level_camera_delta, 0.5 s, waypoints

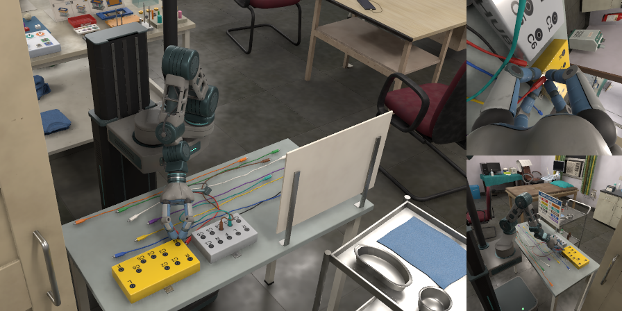R -114 1236 1240, 7 64 -76, -66 -54 -51, 14, tips 0 -21 158, 16 0 157, 0 12 158, -21 0 158. Base. Camera 1289, 3 60 80, 100 -5 0

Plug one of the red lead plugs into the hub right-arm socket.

R499491508500500500486t500504498i496500498m500490497r507500497 B500500500
